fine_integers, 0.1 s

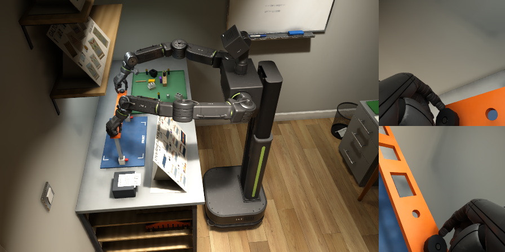R 714 -202 255, -2 -2 -100, 88 47 -2, 23, tips 12 14 105, 12 64 106, 5 36 62, -8 33 55, -18 32 49. L 722 158 252, -1 0 -100, -92 -40 1, 23, tips 13 -14 105, 12 -64 106, 6 -36 62, -8 -33 55, -18 -32 49. Base. Camera 412 1325 1386, -5 -72 -69, -100 8 -2
71377,-20217,25497,-16136,-26919,388,2340,1232,1440,10454,1244,6433,10569,522,3647,6190,-794,3343,5505,-1756,3197,4859,72242,15807,25223,26222,-17123,-99,2304,1295,-1447,10453,1236,-6399,10556,569,-3623,6168,-797,-3329,5529,-1770,-3225,4876,0,0,0

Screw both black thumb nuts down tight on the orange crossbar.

71487,-20209,25375,-11090,-29375,81,2365,1243,1428,10455,1241,6421,10567,521,3658,6190,-781,3327,5497,-1743,3193,4905,72306,15703,25333,29008,-12100,-58,2324,1292,-1437,10453,1229,-6429,10556,570,-3624,6179,-801,-3328,5535,-1754,-3231,4916,-11,-14,-1
